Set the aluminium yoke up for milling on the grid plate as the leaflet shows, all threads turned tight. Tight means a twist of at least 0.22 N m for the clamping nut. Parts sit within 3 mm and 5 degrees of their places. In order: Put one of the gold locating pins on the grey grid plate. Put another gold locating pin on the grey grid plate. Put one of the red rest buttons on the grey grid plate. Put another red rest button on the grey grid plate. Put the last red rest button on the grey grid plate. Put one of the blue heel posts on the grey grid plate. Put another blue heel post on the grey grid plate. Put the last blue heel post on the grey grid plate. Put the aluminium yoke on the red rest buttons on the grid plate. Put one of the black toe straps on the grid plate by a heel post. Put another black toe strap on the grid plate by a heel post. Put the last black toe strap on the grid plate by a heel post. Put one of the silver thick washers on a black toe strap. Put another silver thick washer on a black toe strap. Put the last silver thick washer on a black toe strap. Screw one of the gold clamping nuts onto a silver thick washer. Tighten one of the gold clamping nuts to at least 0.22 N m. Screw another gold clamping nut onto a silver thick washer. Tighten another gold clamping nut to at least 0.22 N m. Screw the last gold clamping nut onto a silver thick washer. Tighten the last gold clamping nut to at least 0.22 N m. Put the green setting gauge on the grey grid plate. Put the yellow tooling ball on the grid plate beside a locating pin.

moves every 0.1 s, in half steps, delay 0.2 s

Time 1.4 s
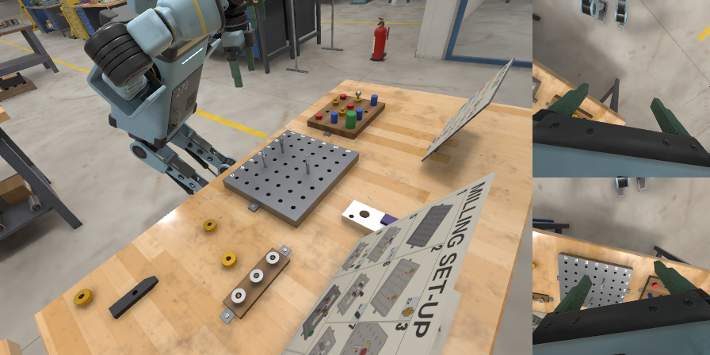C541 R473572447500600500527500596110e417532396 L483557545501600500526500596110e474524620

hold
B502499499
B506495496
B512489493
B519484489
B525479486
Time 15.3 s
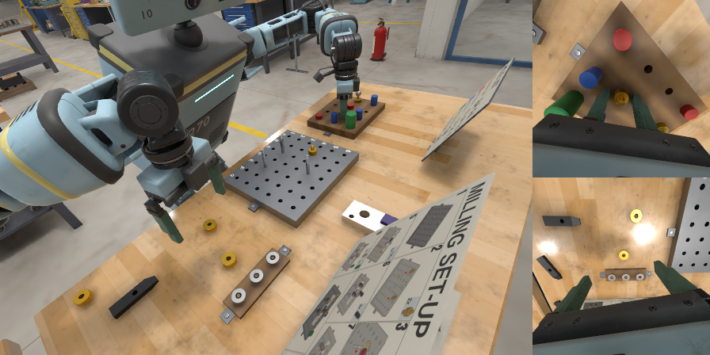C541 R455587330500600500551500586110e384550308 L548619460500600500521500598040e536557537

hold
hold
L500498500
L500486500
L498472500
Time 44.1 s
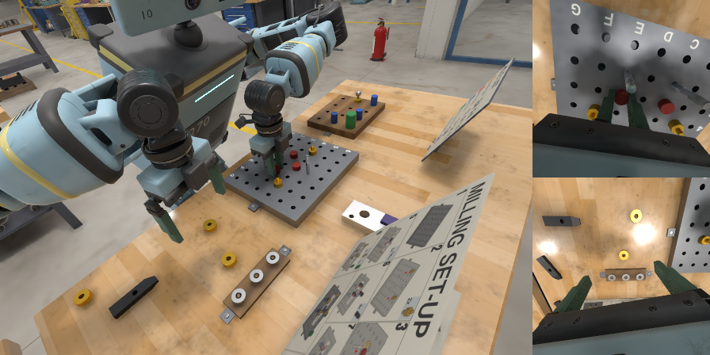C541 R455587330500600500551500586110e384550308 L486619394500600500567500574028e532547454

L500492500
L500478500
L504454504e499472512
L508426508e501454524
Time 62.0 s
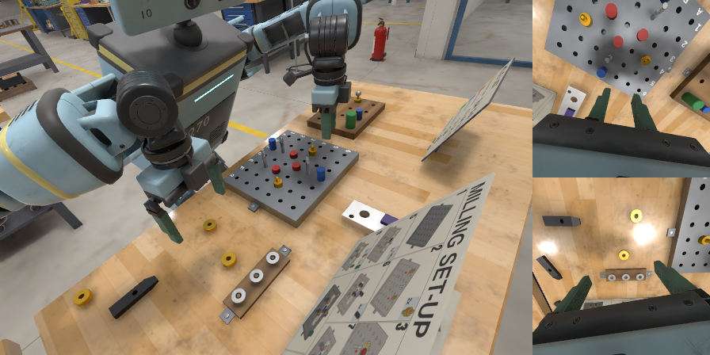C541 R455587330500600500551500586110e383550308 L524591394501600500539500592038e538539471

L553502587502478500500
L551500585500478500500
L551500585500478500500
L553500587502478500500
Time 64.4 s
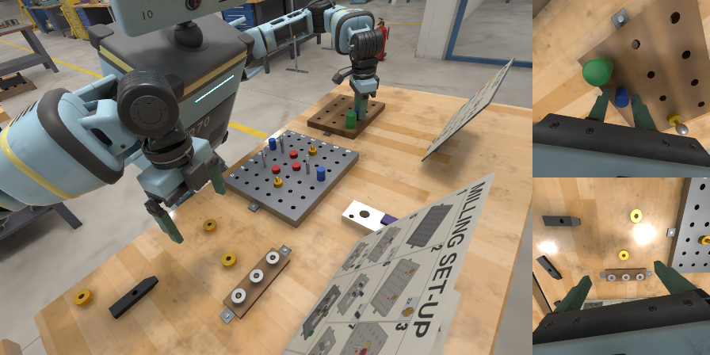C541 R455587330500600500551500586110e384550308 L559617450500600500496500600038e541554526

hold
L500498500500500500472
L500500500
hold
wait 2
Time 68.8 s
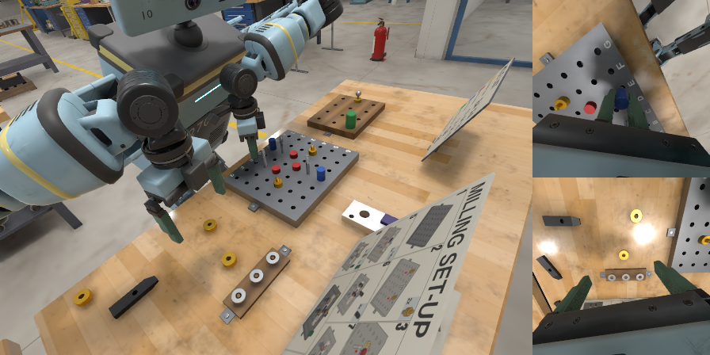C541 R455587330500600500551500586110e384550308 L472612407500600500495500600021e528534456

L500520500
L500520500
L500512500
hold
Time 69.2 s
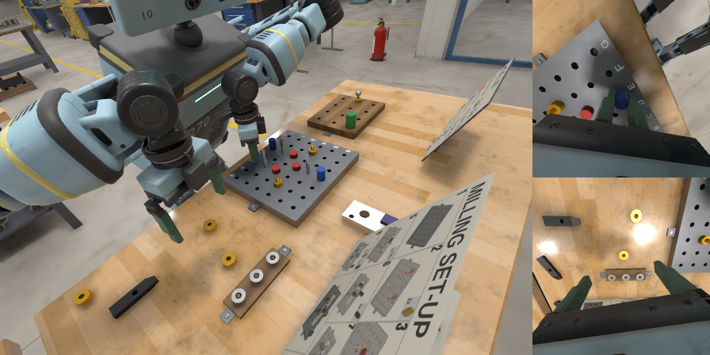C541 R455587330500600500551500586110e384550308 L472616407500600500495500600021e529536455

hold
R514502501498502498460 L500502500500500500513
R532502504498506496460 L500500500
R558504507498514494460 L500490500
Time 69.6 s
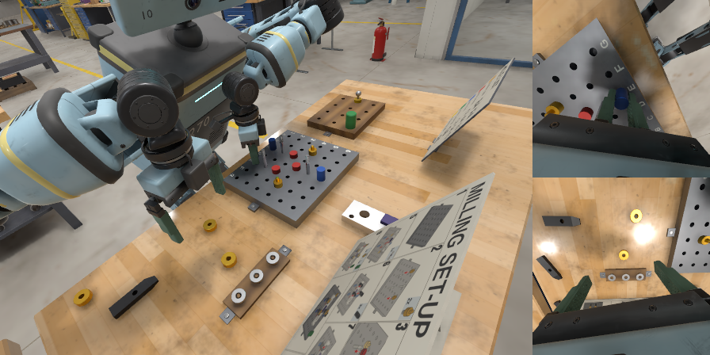C541 R455587330500600500551500586110e384550308 L472617407500600500495500600021e529537454

R580508510498520492460e564472500 L500472500
R595510513497526490460 L502448500
R603508514495532488460 L502430500
R605510514495534488460 L508414504e496456532
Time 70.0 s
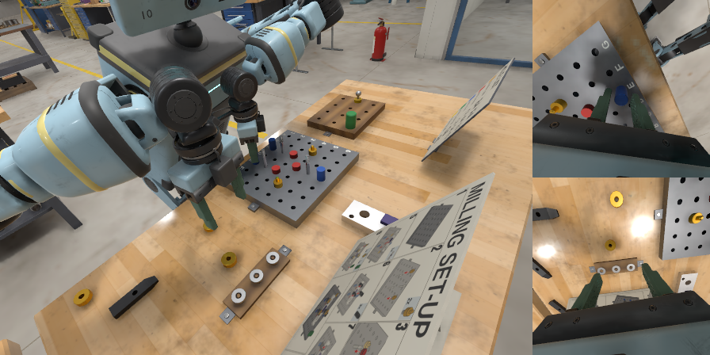C541 R469588332505600498561499579063e393546308 L472613407500600500495500600034e529535455

R604510512493536486460 L522408509500502500500
R604508510491538485500 L543420518500506500500
R604508510491538485500e587482527 L564440530502510500500
R606508512491540487500e590480535 L582464539502514500500
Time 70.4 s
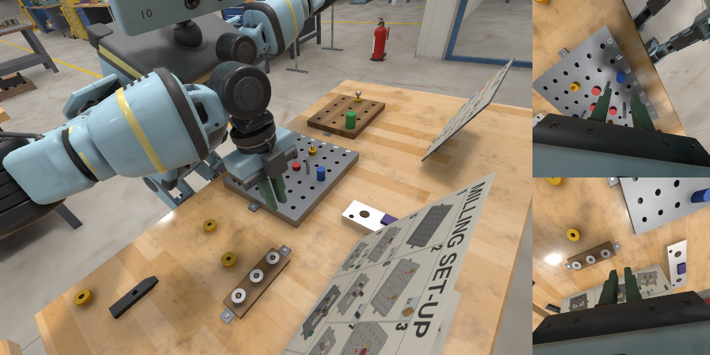C541 R492591335512599491580496560005e412542310 L475594409500600499496501600034e529527462

R604508512489540487500 L590484541500516500500
R604510510487538489500 L592496545500516500500
R604510510487536489500 L592500547500518500500e527528588
R602510510488534491500 L587502553502518500500e519524587
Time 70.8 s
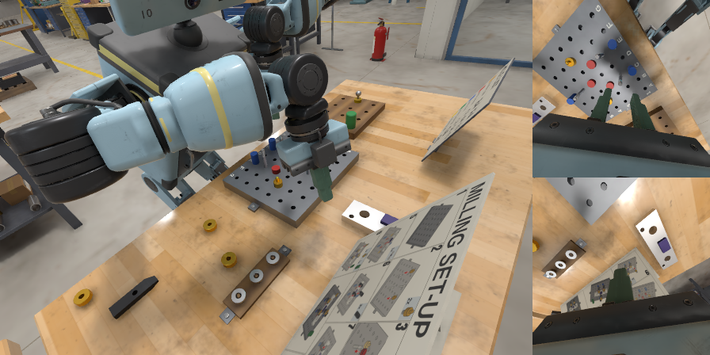C541 R515593337516596478594492534000e433538317 L493587417500600499507501600034e536528479

R598516509488532493500 L583500559502518500500
R590534509488528493500 L576500566500520498500
R580554508490524495500 L574502572500520498500
R554564505494514496500 L566500576500520500500e495530594
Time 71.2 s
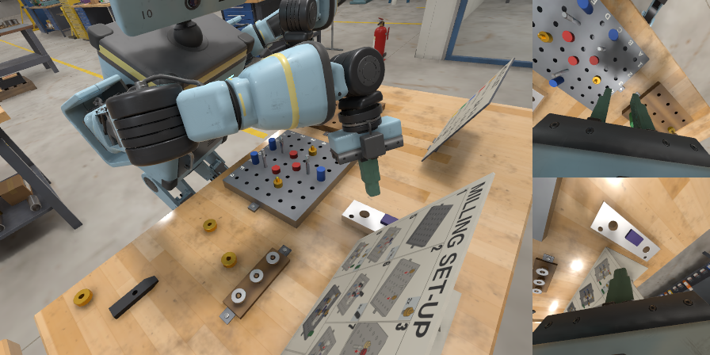C541 R537596339514593466599489511000e454539332 L513587429500600500521500598034e541535499

R532566502 L560500581500520500500e485524595
R514550499 L551500587500518500500
R504532500500500500500 L545500589502518500500
R500514500 L541500592502518500500
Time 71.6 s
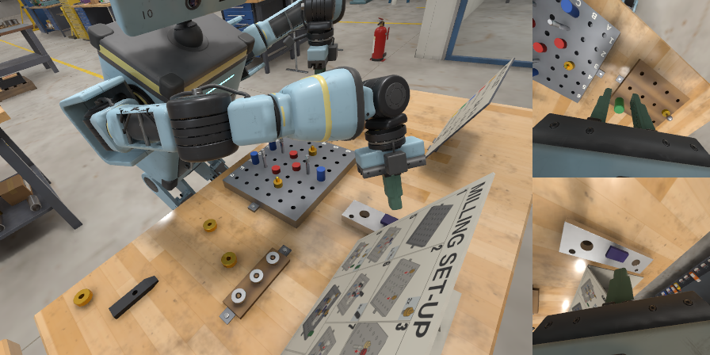C541 R547610340513591461599487502000e466548342 L527587447500600499536501593034e540542521

L539500592500516500500
L534500582500512500500
L528500570500508500500e465520554
R500500500 L521500549502506500500e474510539
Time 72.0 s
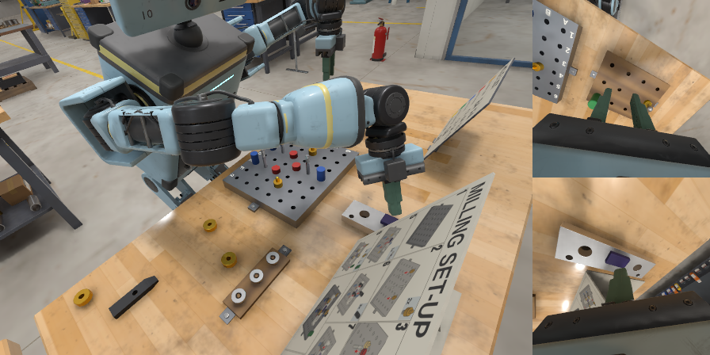C541 R547613340512591461599487502000e467551343 L537587467500600499547501588034e533550541

L512500529
hold
hold
L500500500
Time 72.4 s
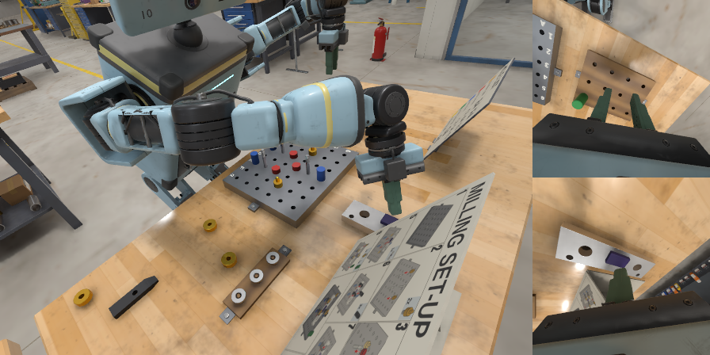C541 R547613340512591461599487502000e467551343 L541587477500600500550500587034e527553550

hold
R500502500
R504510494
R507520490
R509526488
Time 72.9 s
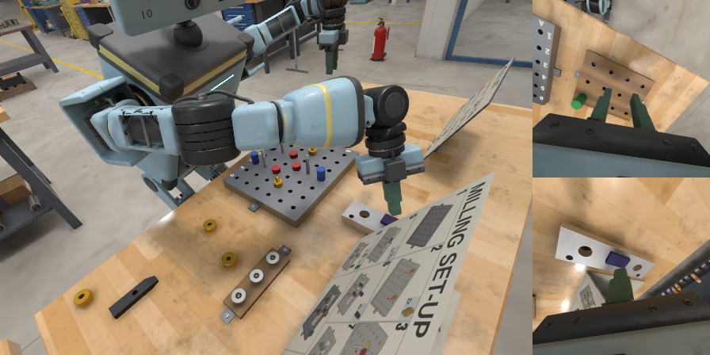C541 R548613340513591461599487502000e467551343 L541587477500600500550500587034e526553550

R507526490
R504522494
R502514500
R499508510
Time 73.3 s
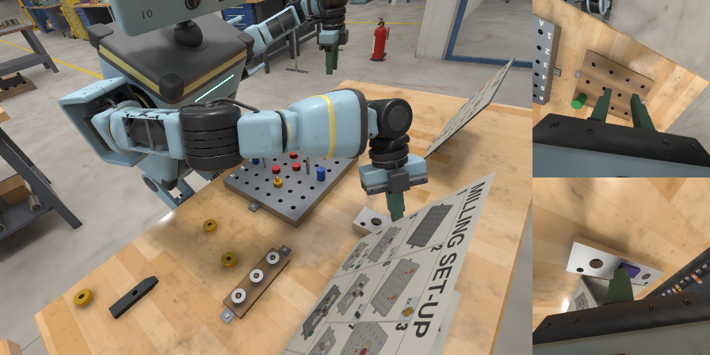C541 R549619338512591461599488502000e468554343 L541587477500600500550500587034e527553550

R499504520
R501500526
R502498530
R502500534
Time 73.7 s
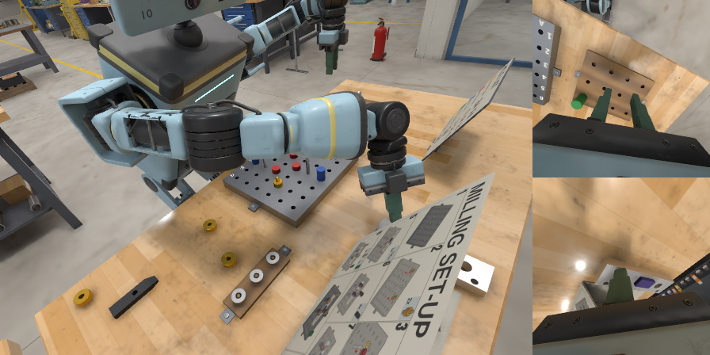C541 R549620341512591461599487502000e469555344 L541587477500600500550500587034e527553550

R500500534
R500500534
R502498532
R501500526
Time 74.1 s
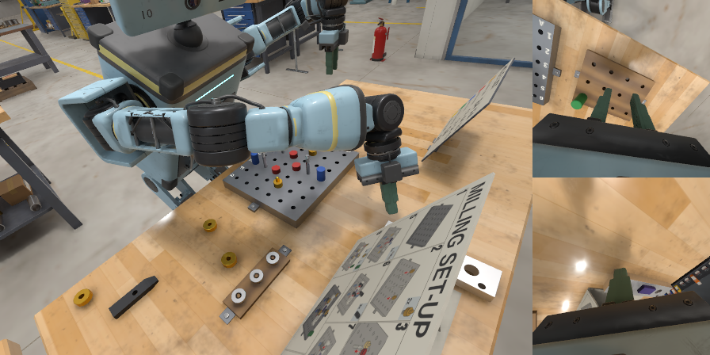C541 R549620348513591461599487502000e470555347 L541587477500600500550500587034e527553550

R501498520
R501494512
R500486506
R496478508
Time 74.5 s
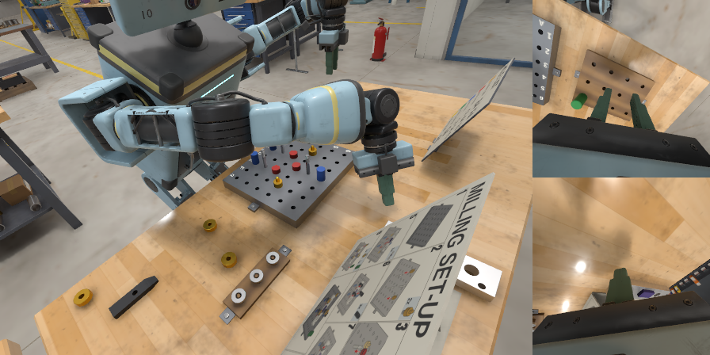C541 R550620354513591461599487502000e472555349 L541587477500600500550500587034e527553550

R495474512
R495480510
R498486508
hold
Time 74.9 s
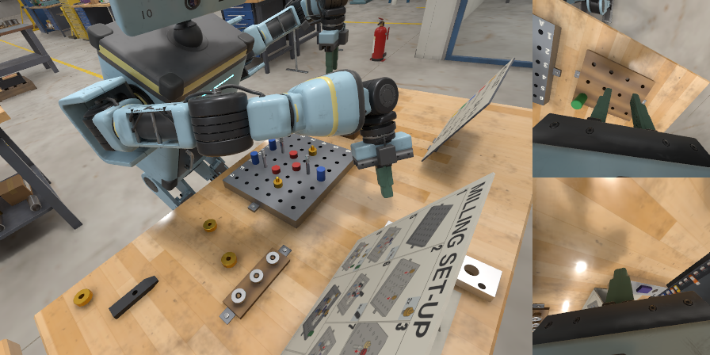C541 R549615356513591461599487502000e471552349 L541587477500600500550500587034e527553550

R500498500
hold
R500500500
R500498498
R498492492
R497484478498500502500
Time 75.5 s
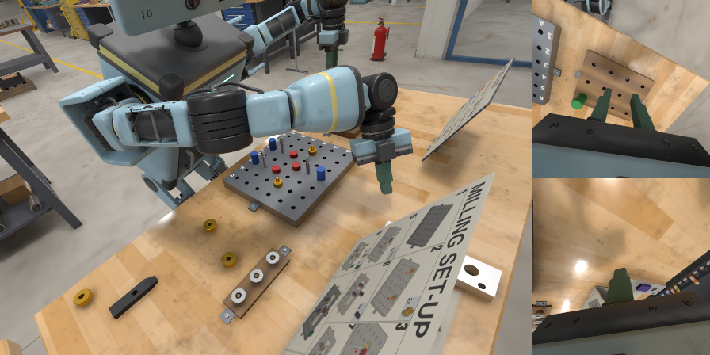C541 R549614356513591461599487502000e471551350 L541587477500600500550500587034e527553550

R493486450492502508500
R488492423485504511500
R488506419485504511500
R490518429485502509500
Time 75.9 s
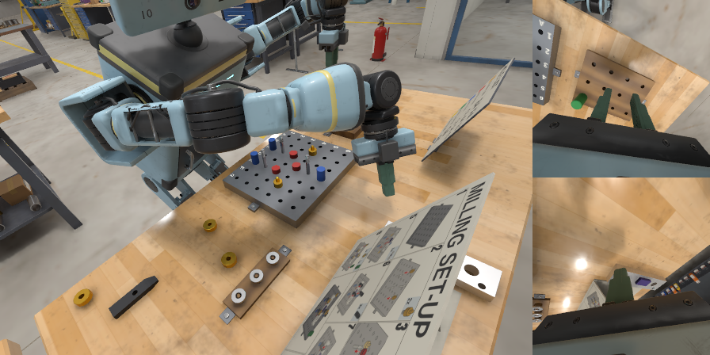C541 R548611350510590459599490502000e470550349 L541587477500600500550500587034e527553550

R494526458492502506500
R499522484
R500512496
hold
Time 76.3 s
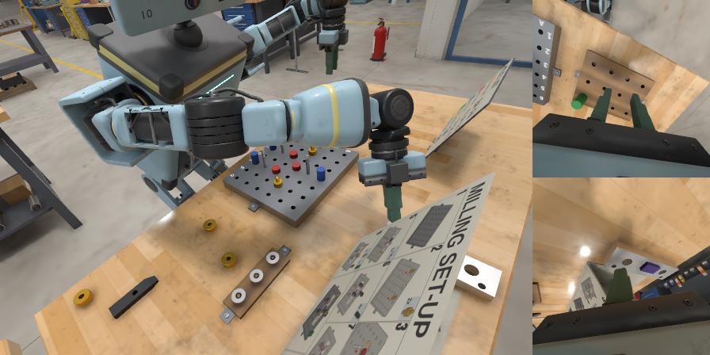C541 R546614336503587450600497500000e470553347 L541587477500600500550500587034e527553550

hold
hold
R500510496
R501520490
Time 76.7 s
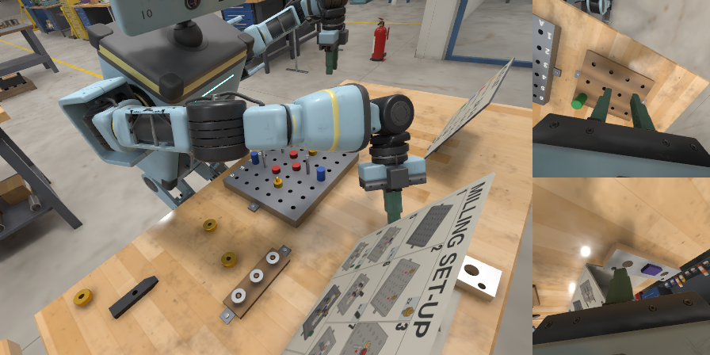C541 R546616335503587450600497500000e470554347 L541587477500600500550500587034e527553550

R501526488
R500524492e502504502
R500518496e504506502
R500512502e502508500
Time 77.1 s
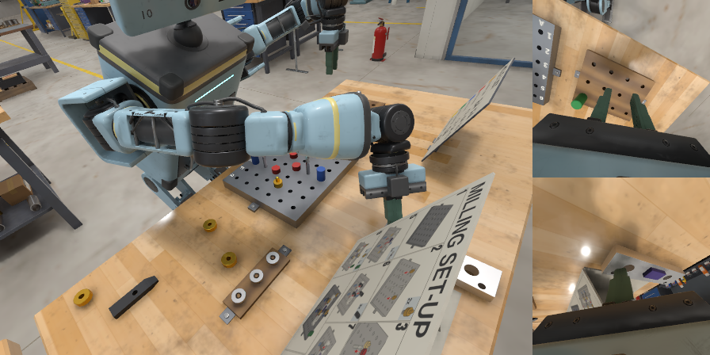C541 R546620333503587450600497500000e470556347 L541587477500600500550500587034e527553550

R497512510e500502500
R495512524
R490514539
R487514547
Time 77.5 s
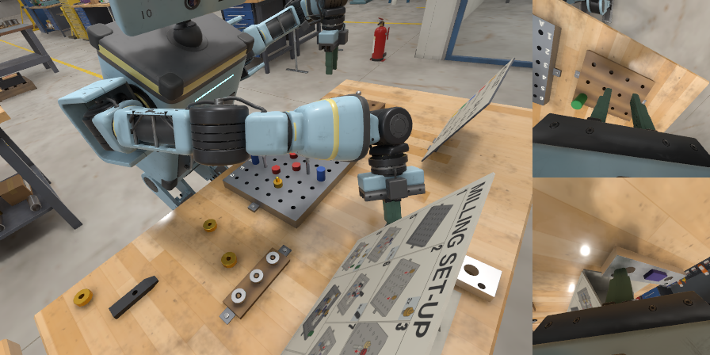C541 R546621334503586449600496500000e471556347 L541587477500600500550500587034e527553550

R487514549
R489514551
R489514551
R487514551
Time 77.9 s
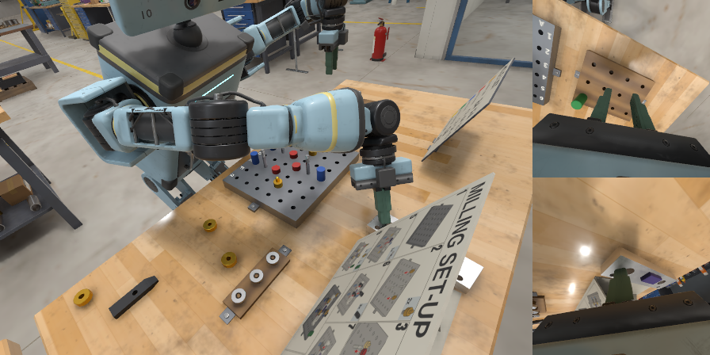C541 R543621343503586449600496500000e471554348 L541587477500600500550500587034e527553550

R487514551
R487514551
R487514551
R487514551
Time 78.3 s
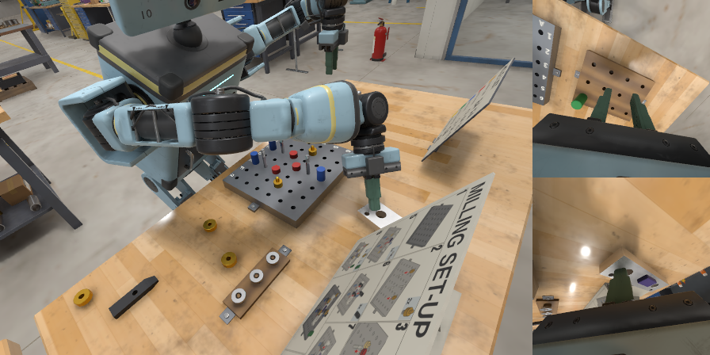C541 R541621352503586449600496500000e472553350 L541587477500600500550500587034e527553550

R487514551
R489514549
R489516551
R487516551
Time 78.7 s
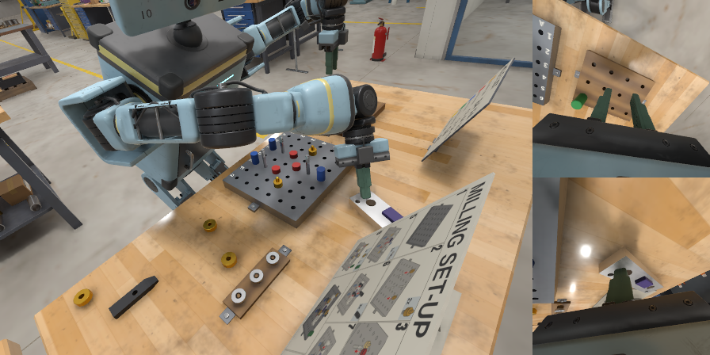C541 R539621362504586449600496500000e473552353 L541587477500600500550500587034e527553550

R488516543504498504500
R490514534
R495508522
R497500516
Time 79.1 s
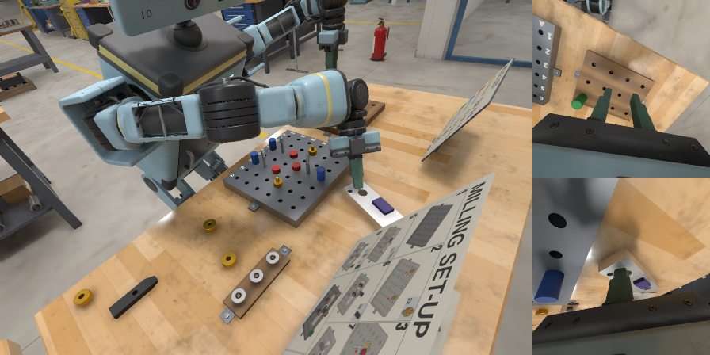C541 R537621370503586449600497500000e475552357 L541587477500600500550500587034e527553550

R497486518
R499472522
R499472520
R499482512
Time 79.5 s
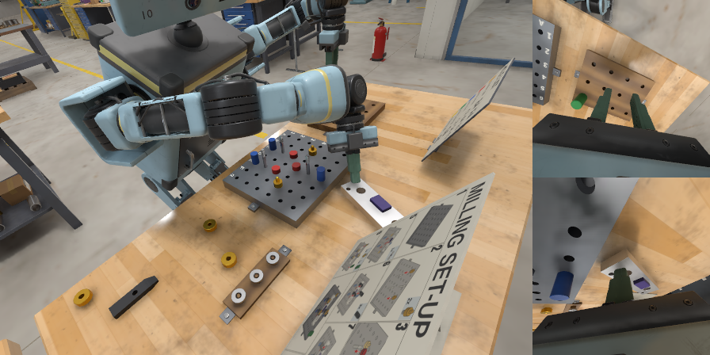C541 R537619374502587450600498501000e475551358 L541587477500600500550500587034e527553550

R500492504
hold
hold
R502494494
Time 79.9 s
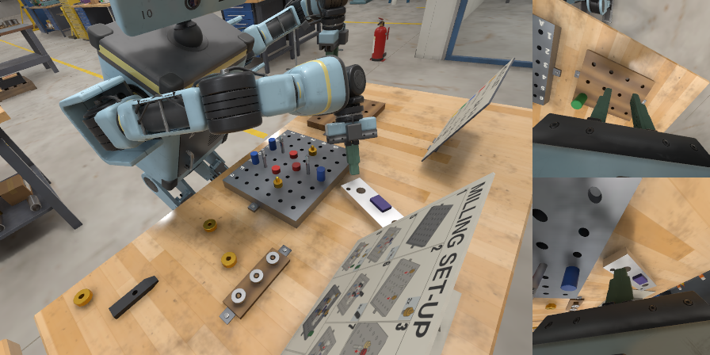C541 R537615376503587450600497501000e475549359 L541587477500600500550500587034e527553550

R505486482502498500540
R512486463518488501540
R521494447536474504540
R524500435550462509540
R524504435553458513540
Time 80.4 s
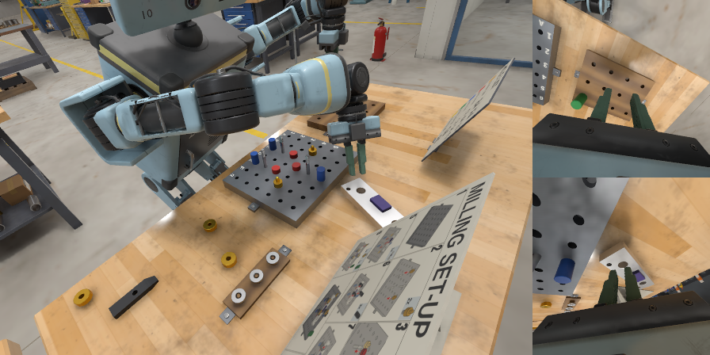C541 R538613373504589455600498504021e473548355 L541587477500600500550500587034e527553550

R521510443545464513531
R517518453533472512500
R510520470518484507500
R505518486
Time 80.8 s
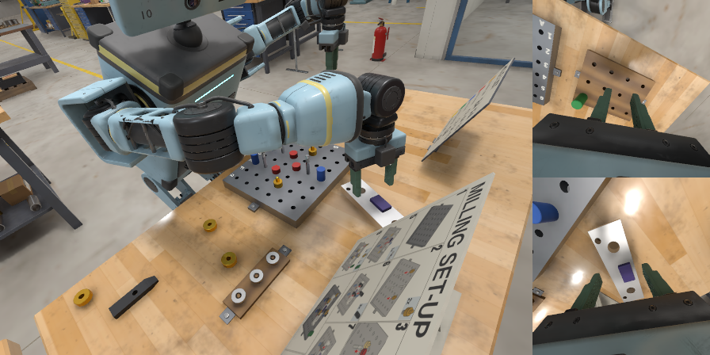C541 R543614359503600492595499531078e467555342 L541587477500600500550500587034e527553550

hold
R500502498
hold
hold
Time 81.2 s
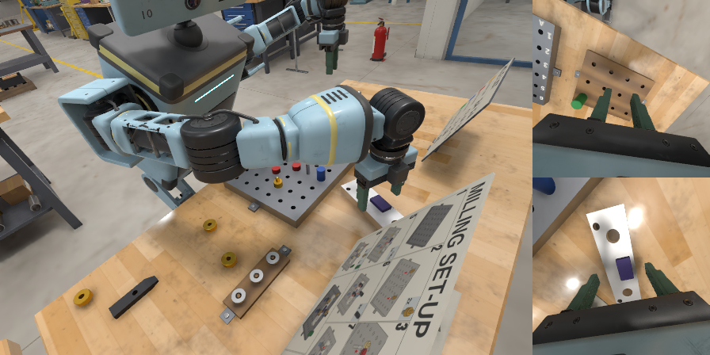C541 R544618354500600500593500538080e468559342 L541587477500600500550500587034e527553550

R498510500
R496520500
R498530498
R500536498
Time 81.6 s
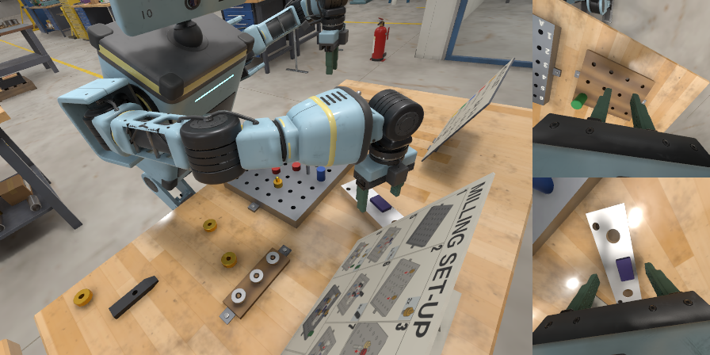C541 R544619354500600500593500538080e468559342 L541587477500600500550500587034e527553550

R500532500
R500522502500500500466
hold
R500504500
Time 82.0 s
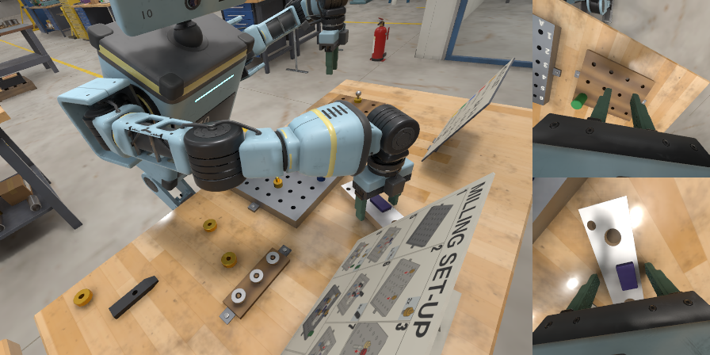C541 R544626354500600500593500538080e468562342 L541587477500600500550500587034e527553550

hold
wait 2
R500498500
R500486500
R500470500
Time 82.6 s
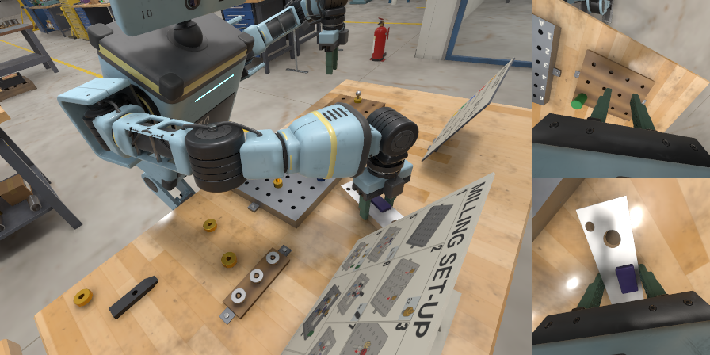C541 R544627354500600500593500538058e468563342 L541587477500600500550500587034e527553550

R500438500
R498410500
R500396502
R496396504500496500500
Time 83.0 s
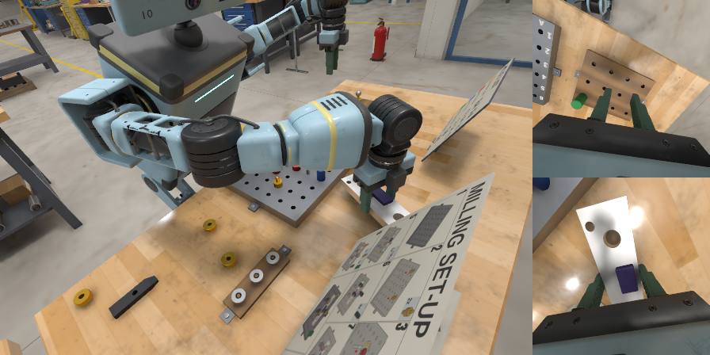C541 R544618354500600500593500538058e468560342 L541587477500600500550500587034e527553550

R487400513500474500500
R473408525498450500500
R454428542498434500500e473456480
R439450555500426500500e466466470
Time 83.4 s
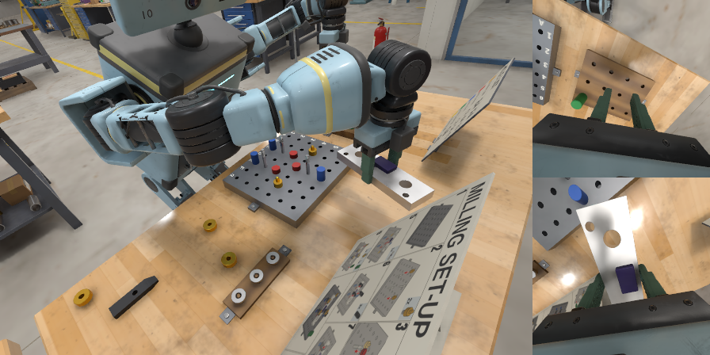C541 R542596356500600500586500550058e466549342 L541587477500600500550500587034e527553550

R433474560500420502500e468480470
R432490562500418502500
R432498562500416502500
R432498562500416500500
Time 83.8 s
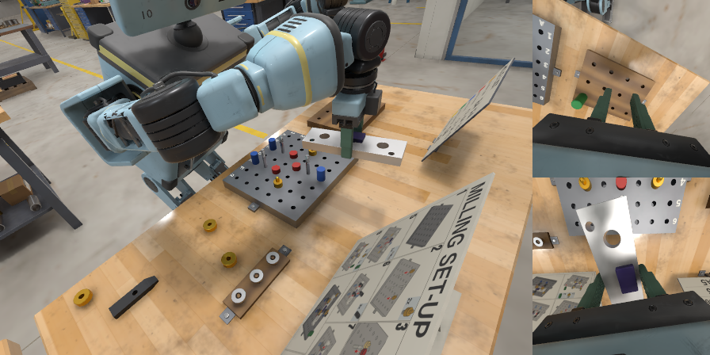C541 R529587368500600500544500590058e460542337 L541587477500600500550500587034e527553550

R430500564500418500500
R430500564500418502500e492502492
R428510564500418502500e498506496
R430522564500422502500e504516498
